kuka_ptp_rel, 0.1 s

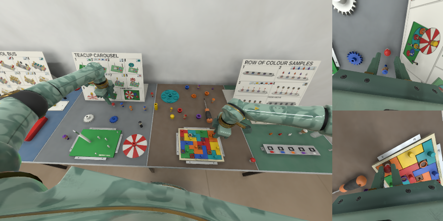R joints 87 40 -113 104 -127 76 -36, 427 -198 43, 0 -1 -100, -99 13 0, 18. L joints 65 49 -68 60 102 -95 -55, 535 448 58, -1 1 -100, 100 -3 -1, 36. Torso joints 357. Base. Camera 131 14 585, 59 11 -80, 19 -98 0

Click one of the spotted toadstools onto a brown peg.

R: PTP_REL {A1 -0.16, A2 -0.05, A3 -0.03, A4 -0.08, A5 -0.12, A6 -0.13, A7 0.11}
R: GRIP(0.0)
L: PTP_REL {A1 -0.02, A2 0.10, A3 0.01, A4 0.17, A5 0.01, A6 0.01, A7 0.06}
